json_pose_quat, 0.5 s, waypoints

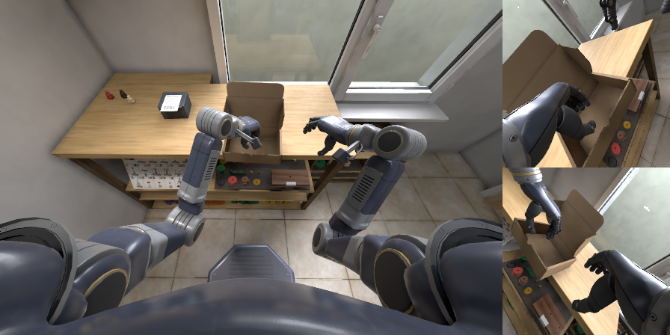R 469 -207 953, 28 14 -95, 85 43 31, 72, tips 15 3 124, 21 90 126, 4 90 126, -13 91 122, -27 93 108. L 513 3 896, 11 -4 -99, -81 57 -11, 32, tips 15 -26 123, 21 -73 125, 4 -72 125, -13 -74 122, -27 -76 109. Base. Head 0 58. Camera 101 0 1377, 53 0 -85, 0 -100 0
{"right": {"position": [0.469, -0.207, 0.953], "rotation": [0.082, 0.518, 0.841, 0.134], "gripper": 0.072, "thumb": [0.015, 0.003, 0.124], "index": [0.021, 0.090, 0.126], "middle": [0.004, 0.090, 0.126], "ring": [-0.013, 0.091, 0.122], "little": [-0.027, 0.093, 0.108]}, "left": {"position": [0.513, 0.003, 0.896], "rotation": [0.040, -0.460, 0.886, -0.043], "gripper": 0.032, "thumb": [0.015, -0.026, 0.123], "index": [0.021, -0.073, 0.125], "middle": [0.004, -0.072, 0.125], "ring": [-0.013, -0.074, 0.122], "little": [-0.027, -0.076, 0.109]}, "base": [0.000, 0.000, 0.000], "head": [0.001, 1.012]}

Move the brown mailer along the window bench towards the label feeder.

{"right": {"position": [0.470, -0.207, 0.952], "rotation": [0.079, 0.516, 0.842, 0.134], "ring": [-0.013, 0.091, 0.121], "little": [-0.027, 0.092, 0.108]}, "left": {"position": [0.486, -0.006, 0.888], "rotation": [0.071, -0.582, 0.804, -0.097], "gripper": 0.029, "thumb": [0.015, -0.028, 0.123], "index": [0.021, -0.070, 0.125], "middle": [0.004, -0.070, 0.125], "ring": [-0.013, -0.070, 0.122], "little": [-0.027, -0.072, 0.109]}, "head": [-0.002, 1.010]}
